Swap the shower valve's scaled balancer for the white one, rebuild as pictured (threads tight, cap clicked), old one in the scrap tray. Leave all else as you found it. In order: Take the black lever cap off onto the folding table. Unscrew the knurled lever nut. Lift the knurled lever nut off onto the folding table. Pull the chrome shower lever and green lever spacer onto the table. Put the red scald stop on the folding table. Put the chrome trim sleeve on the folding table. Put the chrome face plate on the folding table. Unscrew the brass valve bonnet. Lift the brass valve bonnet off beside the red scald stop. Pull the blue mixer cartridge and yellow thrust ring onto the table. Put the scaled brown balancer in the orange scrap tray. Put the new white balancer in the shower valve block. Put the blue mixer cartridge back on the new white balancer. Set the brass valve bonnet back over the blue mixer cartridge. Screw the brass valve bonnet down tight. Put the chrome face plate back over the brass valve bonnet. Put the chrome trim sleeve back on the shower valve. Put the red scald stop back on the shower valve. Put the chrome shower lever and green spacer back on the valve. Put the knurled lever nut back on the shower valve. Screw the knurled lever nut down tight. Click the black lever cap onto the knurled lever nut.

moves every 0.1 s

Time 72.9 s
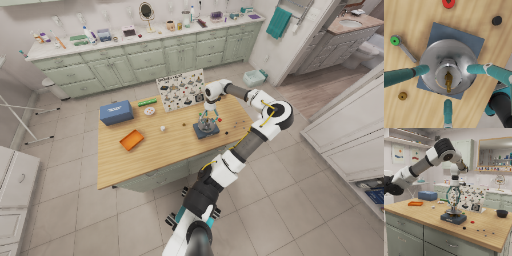C559 R530704392500600500512500401072t500457700i537521700m464521700e583604324 E441558

hold
hold
hold
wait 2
R500505499t500503500i498498500m502499500
R499511499t500505500i496497500m504497500
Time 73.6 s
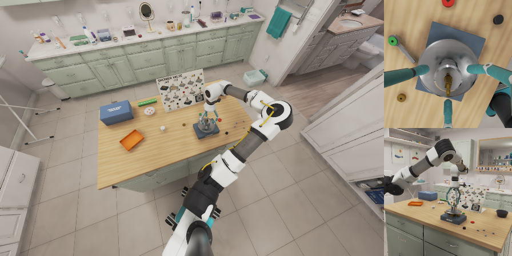C559 R530706392500600500512500401071t500458700i537521700m464521700e584605325 E441558

R499515499t500505500
R499513498t500506500i495498500m504497500
R500508498t500506500i495498500m505498500
Rt500506500i495498500m505498500
Rt500506500i496497500m505498500
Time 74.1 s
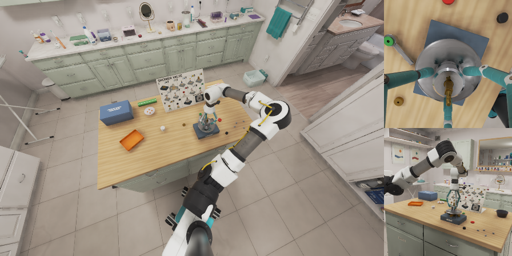C559 R529711392500600500512500401054t500467700i530517700m471517700e583606326 E441558

Rt500506500i496497500m505497500
Rt500506500i496497500m505497500
Rt500504499i496498499m503498499
Rt500510497i488493497m511493497
R500498498t500516495i480488494m519489494
R500493498t500518495i478487493m522487493
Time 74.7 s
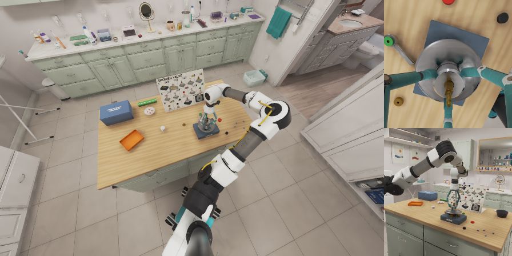C559 R529711392500600500512500401047t500472699i527516700m474516700e583606326 E441558

R500486498t500516495m522487493
R500475498
R500466498
R500460498
R500457499
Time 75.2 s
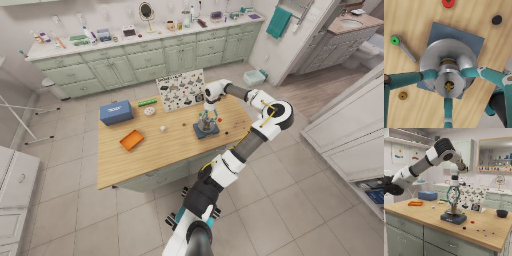C559 R529701392500600500512500401046t500473699i527516699m474516699e583603323 E441558

R500457499
R501458501
R503464510500504500500
R507473523500508500500
R512488540500511500500
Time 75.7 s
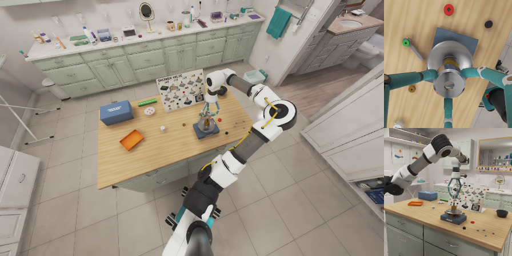C559 R530686395500600500508500400046t500473699i527516699m474516699e581599321 E441558

R514502552500512500500
R516518557500512500500
R516530555500513500500m523488493
R515541549501513500500
R513549542501513499500
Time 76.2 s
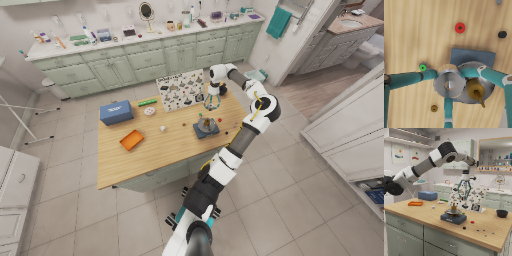C559 R537693417499600499491499400046t500473698i527516699m474516699e575607336 E441558

R510555534501512499500
R508559527501512499500
R506559519501512500500
R505557513501513500500
R503551507501513500500
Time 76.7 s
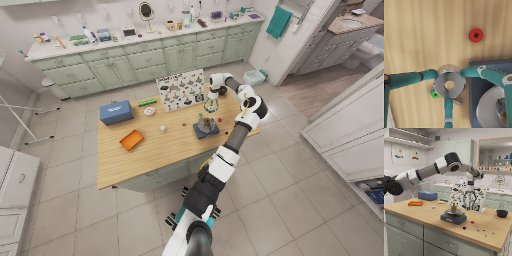C559 R540715428500600499475499403046t500473698i527516699m474516699e572620347 E441558

R502545504501513500500t500514497i477487493
R501537501501512500500
R501530500501512500500
R500521499
R500514498
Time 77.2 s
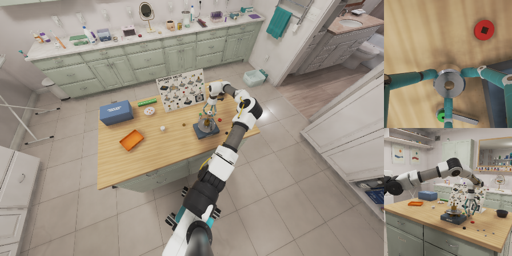C559 R540734430500600500457500410046t500473699i527516699m474516699e570627351 E441558

R500507498
hold
hold
hold
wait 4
R501499497500501500500t500507499i488494497m512494497
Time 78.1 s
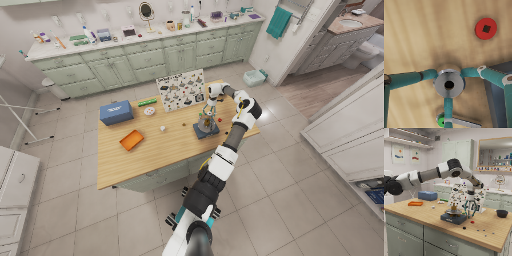C559 R540736430500600500456500410046t500472699i527516699m474516699e570628351 E441558

R501498497500502500500t500501500i500500501m500500501
Rt500499500i501500500m499501500
R500496498t500499500i501501500m499501500
R500486499t500498499i501501499m499501499
R500471499t500498500i502501500m498501500
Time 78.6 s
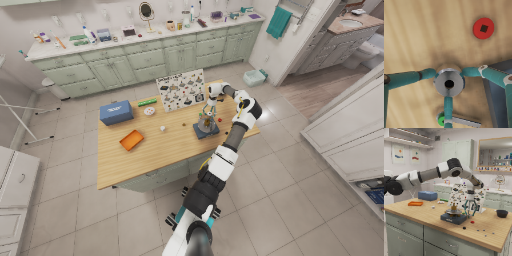C559 R541735430500600500455500411051t500470699i529517700m472517700e570627351 E441558

R500452497501502500500t500491500i507504500m493504500
R499439493500506500500t500489501i508504500m492504500
R498431488500510500500i506503500
R496429482500512500500t500495500e501469482
R493431474500513500500
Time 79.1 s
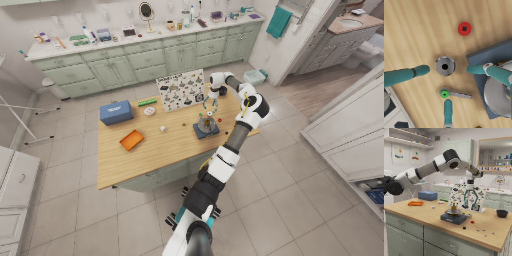C559 R540709426500600501445500416071t500458699i537521700m464521699e571615344 E441558

R491435465500513500500m499500500
R488443456499513500500
R486451448499512500500
R484464440499512500500
R484476436499512501500e519484463
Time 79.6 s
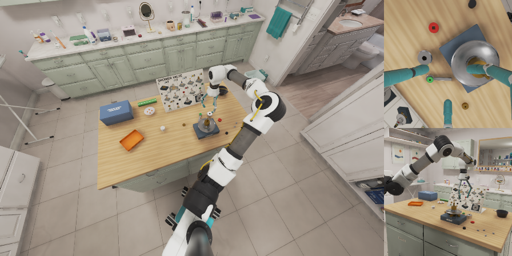C559 R535690410500600501432501426072t500457699i537521700m463521699e572598329 E441558

R485492440499513501500e528502472
R488507449499513501500e532519485
R492525468499512500500e526526500
R495540483499512500500e515525510
R498550494499512500500e506521517
